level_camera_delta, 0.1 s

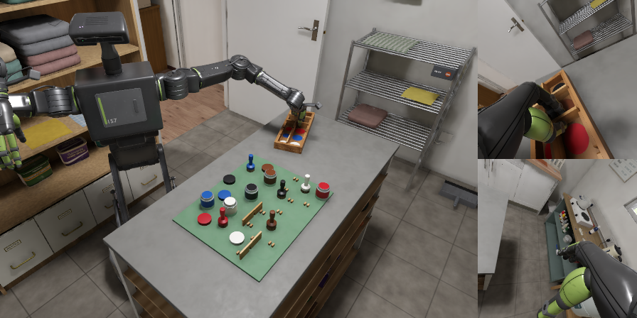R -593 527 703, 0 100 0, 34 0 -94, 96, tips 15 -12 123, 21 106 124, 4 106 125, -13 107 122, -28 104 102. L 307 864 1389, 6 99 8, -33 10 -94, 6, tips 15 -34 124, 23 -55 126, 6 -55 125, -10 -43 56, -22 -42 51. Base. Camera 908, 0 62 78, 100 0 0

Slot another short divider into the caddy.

R499500499500500500500 L499485498500500500527t500512500i500485499m501485499r500501504l500501503 B500500500
